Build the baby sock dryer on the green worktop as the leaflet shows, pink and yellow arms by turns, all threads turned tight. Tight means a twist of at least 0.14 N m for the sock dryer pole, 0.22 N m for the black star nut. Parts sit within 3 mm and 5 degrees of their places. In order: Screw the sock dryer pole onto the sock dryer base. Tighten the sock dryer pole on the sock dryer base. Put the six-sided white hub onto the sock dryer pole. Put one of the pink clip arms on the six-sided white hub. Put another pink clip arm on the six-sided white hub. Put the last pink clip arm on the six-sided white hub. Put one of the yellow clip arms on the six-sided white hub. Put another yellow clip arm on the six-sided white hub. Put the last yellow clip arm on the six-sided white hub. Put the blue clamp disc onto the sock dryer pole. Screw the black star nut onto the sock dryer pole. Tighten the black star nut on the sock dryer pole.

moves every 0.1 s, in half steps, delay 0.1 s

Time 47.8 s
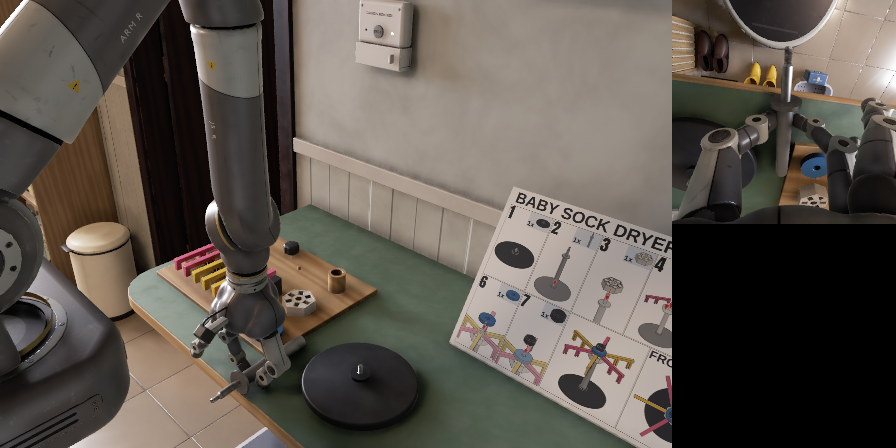C528 R466655421499600503422497563017t500479675i530605672m500519678r470605672e461489403

R508456508i500496502m500494498
R510454512t500504499i500498501r500498501
R513456517t500503499m500495498r500501499
R516458520i500502498r500503498
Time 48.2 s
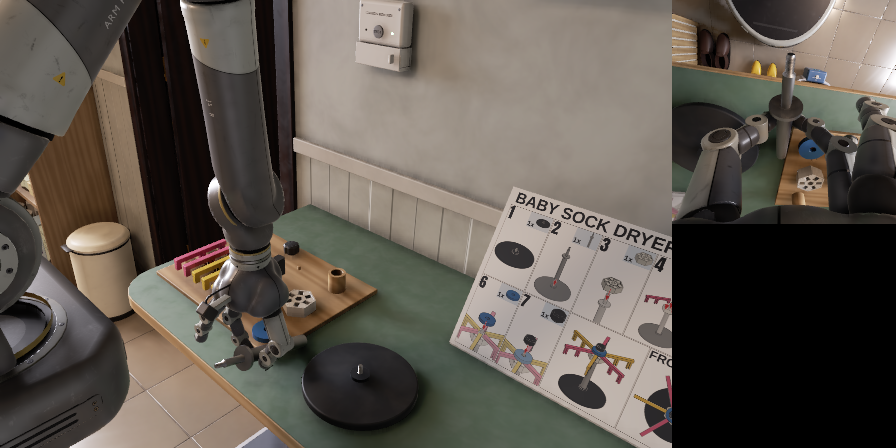C528 R468647423499600503422497563017t500479676i530601673m500520678r470601674e459483397

R519458522i500504498r500504497
R519462524i500505497r500505497
R520464526i500505497m500495499r500505497
R523466529i500503498
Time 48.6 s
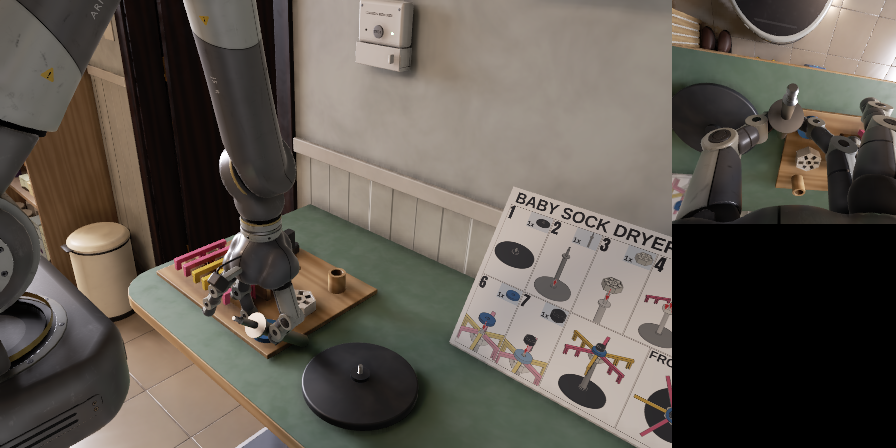C528 R472638428499600503422497563018t500479676i530606671m500520678r470605671e457478391

R525470528i500503498r500503498
R525472530m500495498
R526476534r500502499
R527478536i500501499
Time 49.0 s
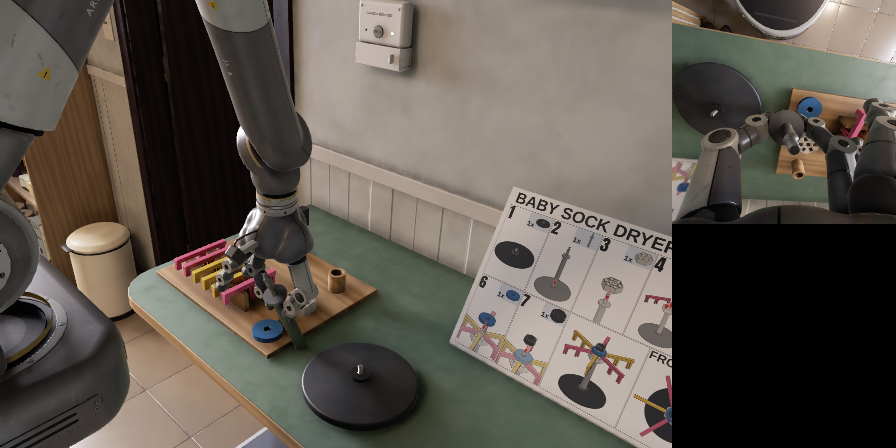C528 R477631435499600503422497563018t500479676i530609669m500520678r470608669e457477388

R529482536i500501499
R529486536
R526490532
R520492528
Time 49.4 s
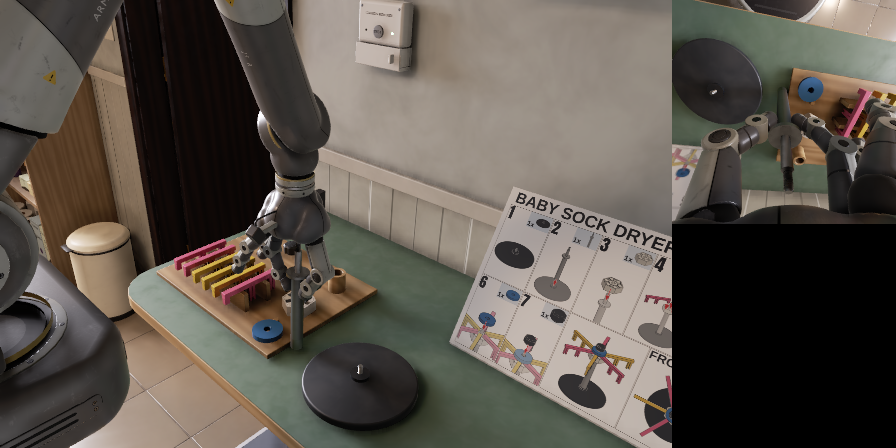C528 R484628444498600503422497563018t500479676i530609668m500520678r470610668e459479389

R513496515
R505498505
hold
hold
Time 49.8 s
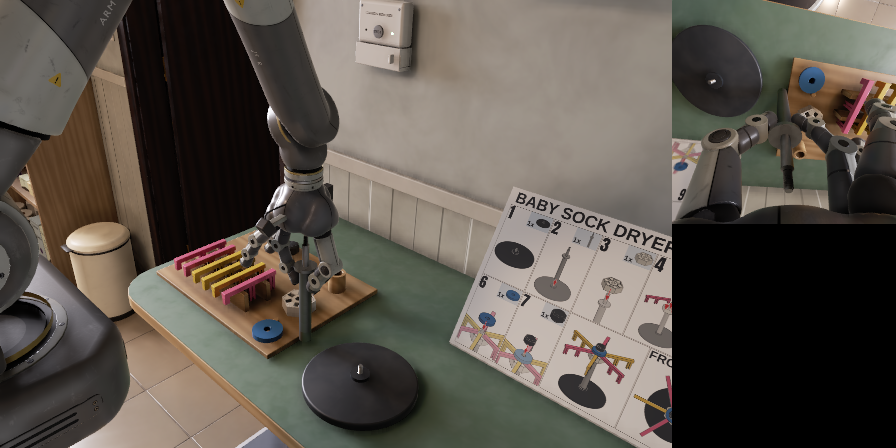C528 R486627446498600503422497563018t500479676i530609668m500520678r470610668e460480390

hold
Rt500507498i500501499m500490497r500501499
Rt500512495i500499501m500481492r500499501
Rt500517493i500495504m500474488r500494503
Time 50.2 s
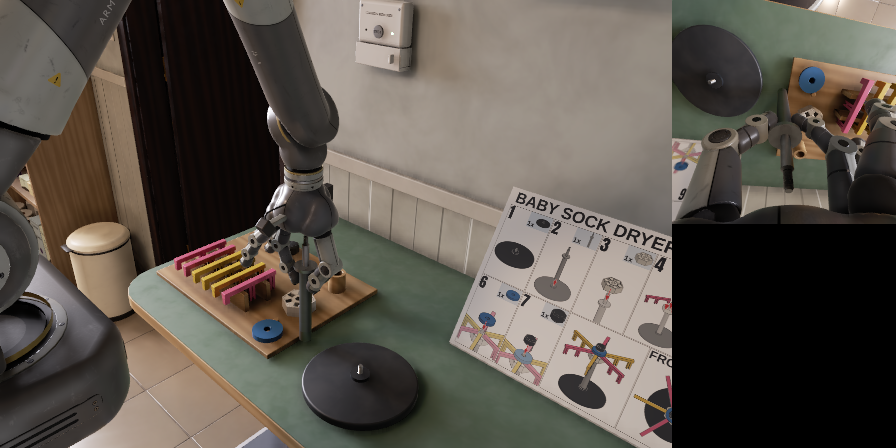C528 R486627446498600503422497563017t500479676i530610668m500519678r470610668e460480390

Ri500493504r500492505
Ri500492505r500492505
Ri500493504r500492504
Ri500492504r500494503
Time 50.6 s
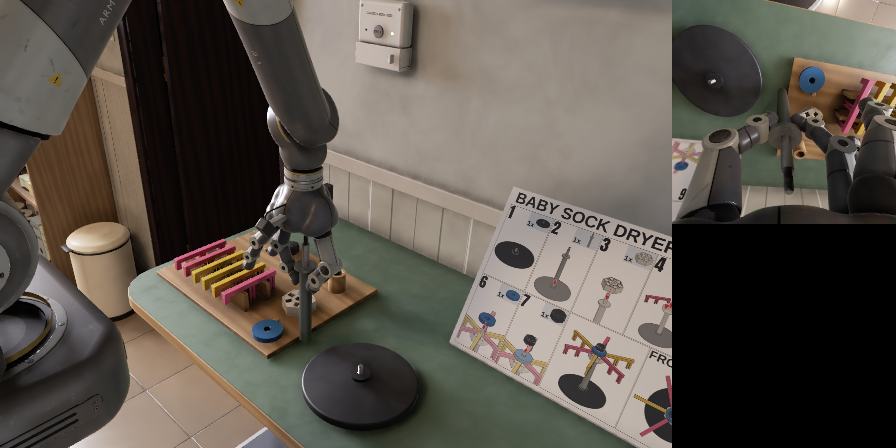C528 R486627446499600503422497563015t500480675i530603672m500518677r470602673e460480390

R500496500i500494503
R501476498500498500500r500496501
R506456492500496500500
R524448468502484499500i500498501r500498501
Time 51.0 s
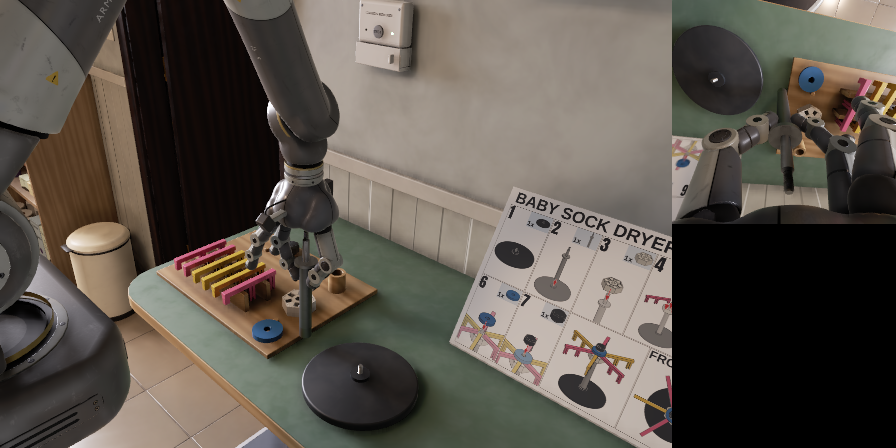C528 R486624446499600503422497562015t500480675i530596676m500518677r470596676e459479389

R545452446504472499500
R558462432504466499500
R559470429504462499500
R559478429504462499500
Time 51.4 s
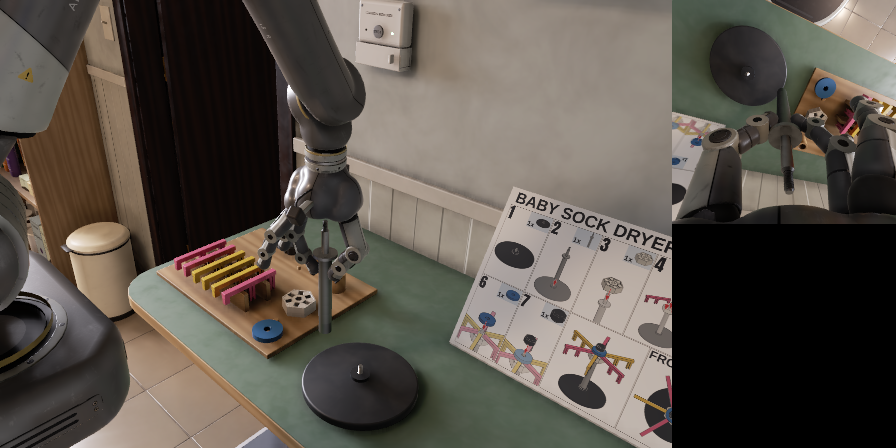C528 R496614433499600506410496544015t500480675i530595676m500518677r470595676e458473376

R559486429504464499500
R552498440504472499500e516502467
R539510454502480499500
R520520476500488500500
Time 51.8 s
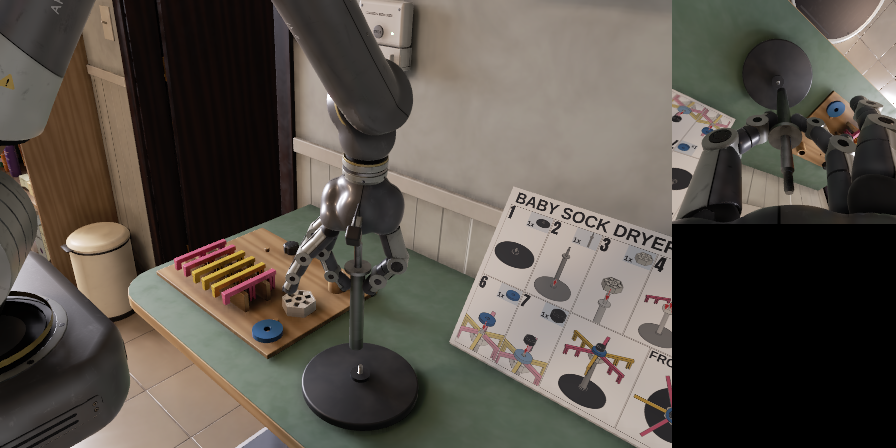C528 R509613418497600509402496518015t500480675i530595676m500518677r470595676e462473364

R506522492
R502512499
hold
hold
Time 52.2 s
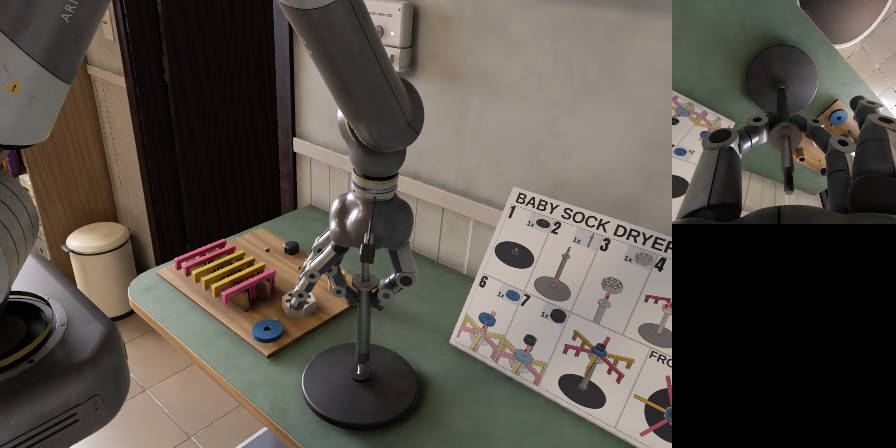C528 R510616417497600508401496516015t500480675i530595676m500518677r470595676e465474365

hold
hold
R498510501
R498520501
R498516501
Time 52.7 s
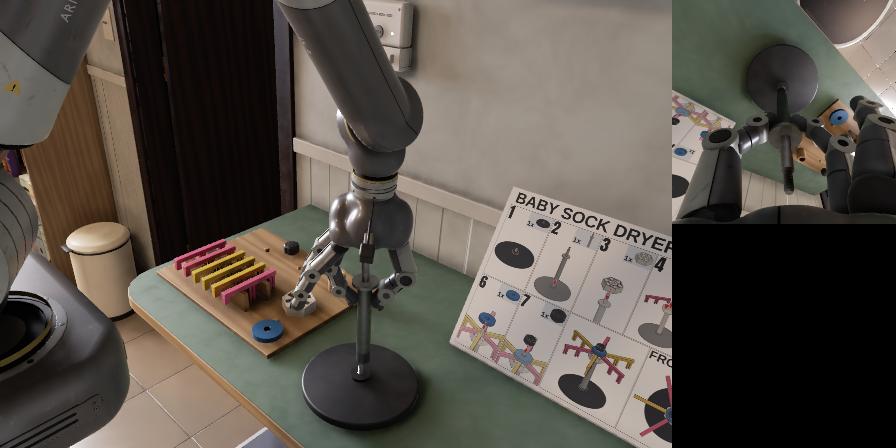C528 R510618417497600508401496517015t500480675i530595676m500518677r470595676e466475365

hold
hold
hold
hold
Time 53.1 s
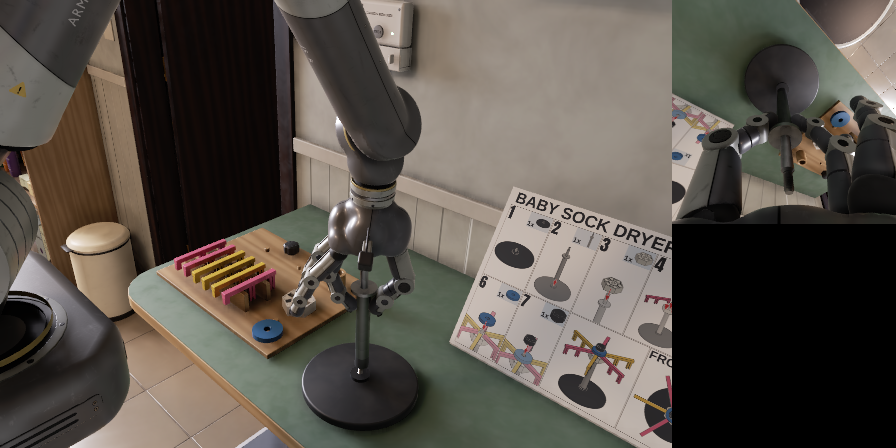C528 R510619417497600508401496517015t500480675i530595676m500518677r470595676e466475365

R500500500
R500506500
R500510500
R500510500
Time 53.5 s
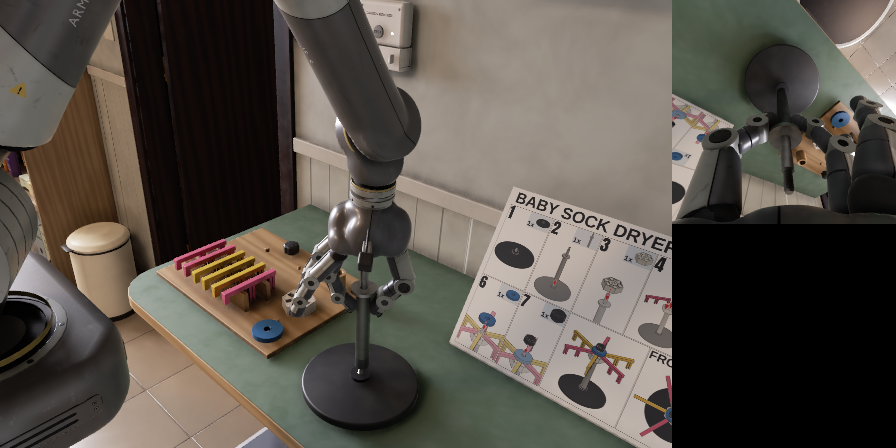C528 R510620417497600508401496517015t500480675i530595676m500518677r470595676e467476366

R500510500
R500510500
R500508500
R500498500
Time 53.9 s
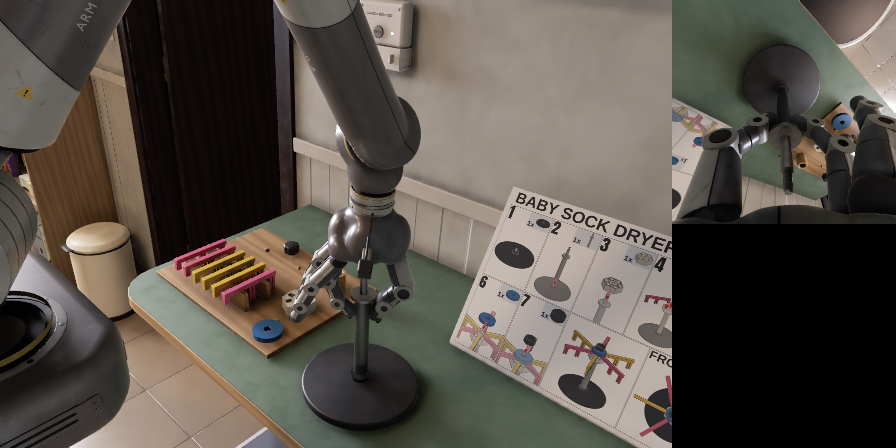C528 R509622418497600508401496517015t500481675i530595676m500519677r470595676e469477367

hold
R502500499
hold
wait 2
R500500500500504500500
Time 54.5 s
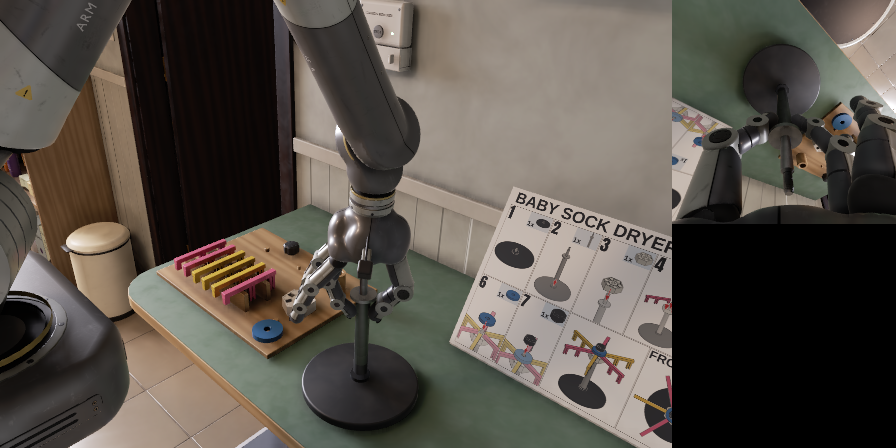C528 R509622418497600508401496517015t500480675i530595676m500519677r470595676e468477366

R500500500500530500500t500517493m500473488
R498500501500558500500t500518493m500472488
R496500501500580500500
R497500503498594501500
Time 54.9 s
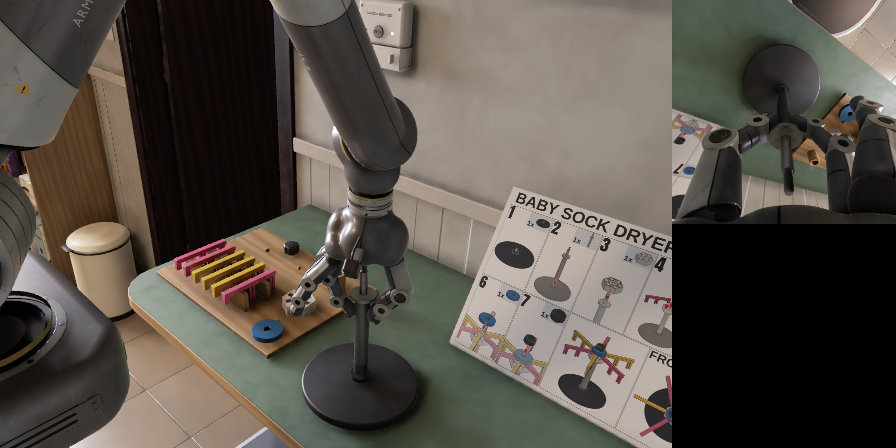C528 R509622418499600509408496538015t500481675i530595676m500518677r470595676e466476368

R497500503498598501500m500472487
R497500505500598500500
R497502505500600500500
R498502507498602501500
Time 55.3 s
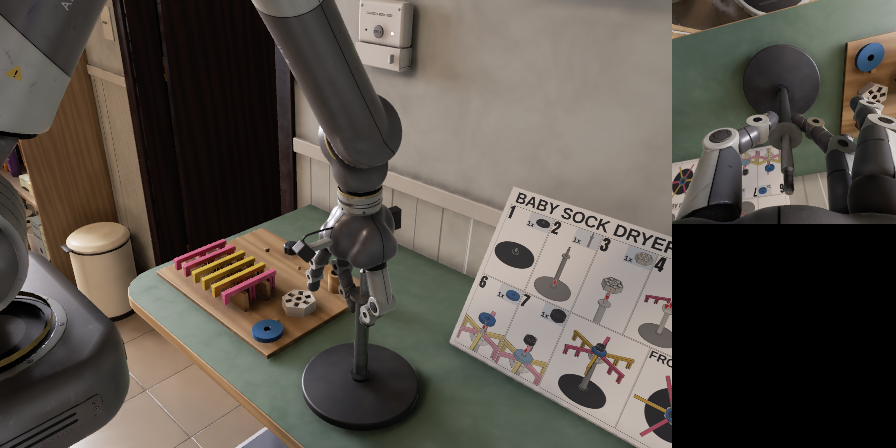C528 R508622418505600507467495594015t500481675i530595676m500519678r470595676e458474378

R500502506499604502500
R500502506500602500500
R502502506500604500500
R504502505500606500500
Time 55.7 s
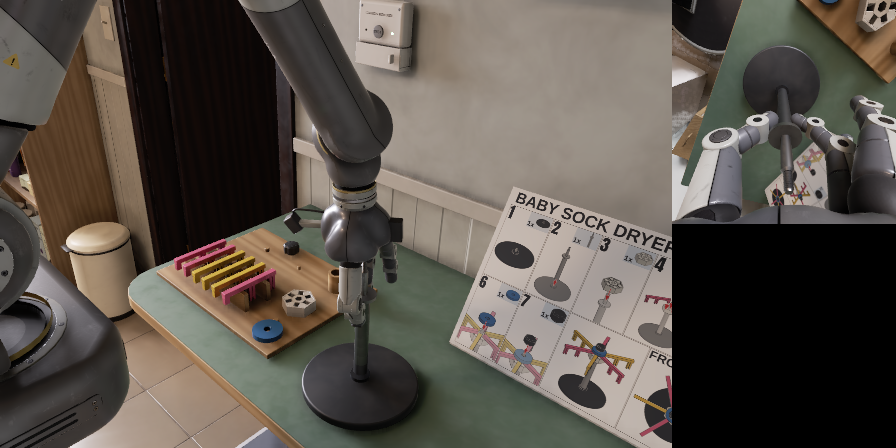C528 R508622419508600501545496589015t500481675i530595676m500518677r470595676e452475388

R504502505500608500500e472516554
R505502505500608500500
R505502505500608500500
R507502502500608500500
